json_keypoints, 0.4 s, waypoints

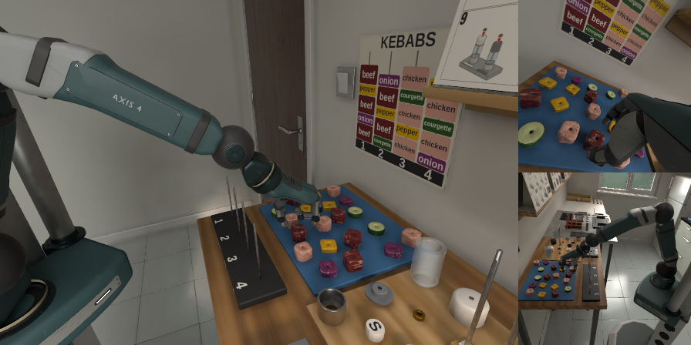R 492 368 56, -8 19 -98, 92 38 0, 29, tips 15 16 124, 15 78 125, 6 43 74. Base. Camera 654 -104 406, -42 81 -41, 90 43 -9
{"arm": {"points": [501.6, 344.9, 173.2, 469.2, 358.2, 55.9, 514.7, 377.0, 55.8], "thumb": [15.1, 16.2, 124.3], "index": [15.4, 77.5, 125.2], "middle": [6.1, 43.3, 74.4]}, "base": [0.0, 0.0, 0.000]}

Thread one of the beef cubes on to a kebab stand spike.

{"arm": {"points": [500.3, 345.6, 151.5, 472.6, 360.9, 34.1, 508.3, 375.7, 34.0], "thumb": [15.2, 23.8, 124.3], "index": [15.4, 70.4, 125.2], "middle": [6.1, 43.3, 74.5]}}
